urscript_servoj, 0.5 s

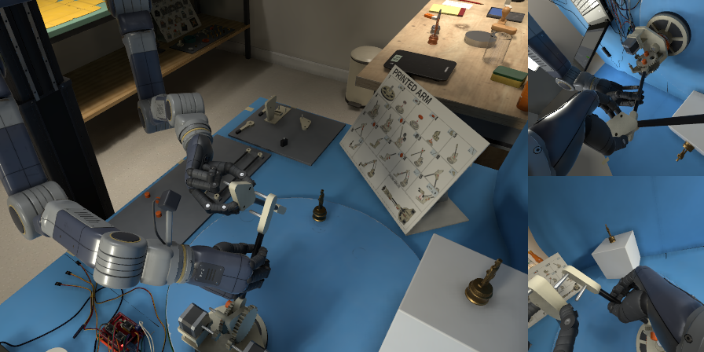R joints 23 41 -12 62 63 -66 9, 660 -169 238, 6 85 -52, 100 -9 -3, 4, tips 15 36 124, 20 54 125, 4 56 125, -13 57 121, -27 52 109. L joints -37 29 4 88 9 -40 -113, 601 -123 312, 100 -6 -5, 8 95 31, 38, tips 15 -18 124, 24 -71 125, 7 -71 125, -10 -43 56, -22 -42 51. Torso joints 622. Base. Camera 901 -576 816, -37 67 -65, 88 48 -1
servoj([0.4023, 0.7214, -0.2181, 1.0790, 1.1024, -1.1575, 0.1547]) # right
rq_move(243) # right
set_thumb([0.015, 0.036, 0.124]) # right
set_index([0.020, 0.054, 0.125]) # right
set_middle([0.004, 0.056, 0.125]) # right
set_ring([-0.013, 0.057, 0.121]) # right
set_little([-0.027, 0.052, 0.109]) # right
servoj([-0.6480, 0.5059, 0.0742, 1.5311, 0.1503, -0.7001, -1.9739]) # left
rq_move(153) # left
set_thumb([0.015, -0.018, 0.124]) # left
set_index([0.024, -0.071, 0.125]) # left
set_middle([0.007, -0.071, 0.125]) # left
set_ring([-0.010, -0.043, 0.056]) # left
set_little([-0.022, -0.042, 0.051]) # left
set_torso([0.622])
set_base([0.000, 0.000, 0.0000])

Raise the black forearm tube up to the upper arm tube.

servoj([0.4027, 0.7212, -0.2183, 1.0797, 1.1008, -1.1585, 0.1574]) # right
rq_move(255) # right
set_thumb([0.016, 0.052, 0.118]) # right
set_index([0.020, 0.046, 0.122]) # right
set_middle([0.004, 0.051, 0.123]) # right
set_ring([-0.013, 0.053, 0.120]) # right
servoj([-0.6353, 0.5139, 0.0675, 1.5152, 0.1677, -0.6931, -1.9955]) # left
rq_move(192) # left
set_thumb([0.017, -0.047, 0.116]) # left
set_index([0.022, -0.056, 0.121]) # left
set_middle([0.006, -0.057, 0.120]) # left
set_ring([-0.011, -0.043, 0.056]) # left
set_little([-0.021, -0.042, 0.051]) # left
